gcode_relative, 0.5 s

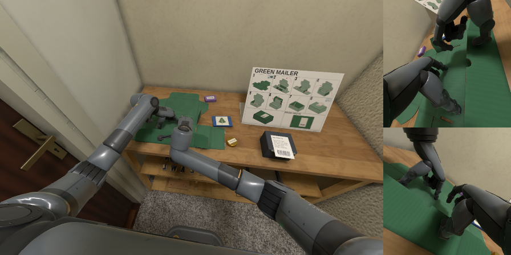R 575 113 43, 31 2 -95, 95 3 31, 28, tips 18 16 108, 27 77 109, 6 44 75, -13 40 67. L 624 207 14, 2 1 -100, -56 83 0, 68, tips 17 10 122, 29 -106 123, 6 -44 75, -13 -41 67. Base. Head 8 50. Camera 117 8 616, 64 9 -76, 14 -99 0

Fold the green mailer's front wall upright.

T1 G91 G1 X-55.6 Y-26.0 Z54.5 A1.8 B0.9 C1.6 S34.4
T1 M100 (thumb) -2.3 -4.4 2.9
T1 M100 (index) -0.6 2.9 2.8
T2 G91 G1 X0.2 Y-0.9 Z-0.3 A0.0 B0.0 C0.0 S64.5
M100 (base) 0.3 0.0 0.1
